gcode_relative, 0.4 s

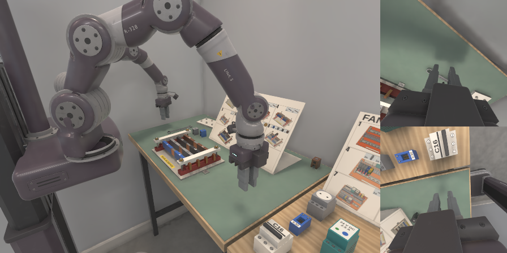R 404 -386 990, 1 0 -100, -100 1 -1, 21. L 508 404 942, 1 -1 -100, 90 45 1, 26. Base. Camera 45 -717 1361, 46 81 -38, 86 -51 -6

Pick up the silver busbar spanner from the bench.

T1 G91 G1 X2.9 Y-4.8 Z-3.1 A0.2 B0.1 C0.0 S20.8
T2 G91 G1 X2.8 Y-4.5 Z0.4 A0.2 B0.1 C0.0 S25.8
M100 (base) 29.4 -38.1 -8.1
